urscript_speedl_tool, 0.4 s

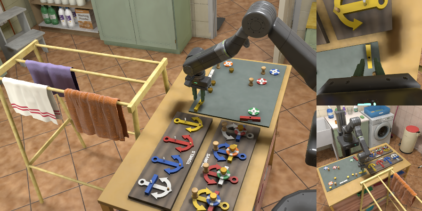R 73 1051 1298, 0 100 0, -87 0 49, 27. Base. Camera 1109, -7 64 77, 99 12 0

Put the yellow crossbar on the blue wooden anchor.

speedl(in_tool([0.003, -0.001, 0.000, 0.00, 0.00, 0.00]), a=5)
rq_move(192)
set_base([0.000, 0.000, 0.000])
